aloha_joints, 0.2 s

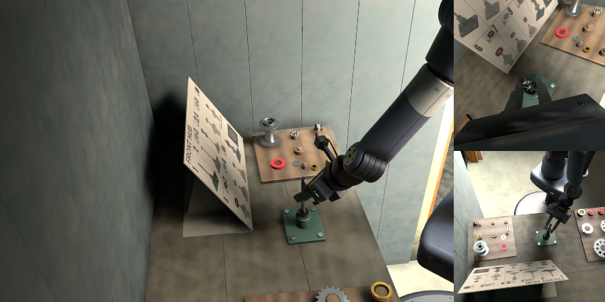R joints -45 30 117 -89 27 -56, 428 231 920, 66 2 -75, 4 -100 0, 28. Torso joints 502. Camera -61 926 1727, 58 -54 -62, -73 -68 -9
[-0.794, 0.529, 2.036, -1.547, 0.469, -0.983, 0.25, 0.502]

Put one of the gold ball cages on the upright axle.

[-0.794, 0.614, 2.043, -1.730, 0.475, -0.777, 0.23, 0.502]
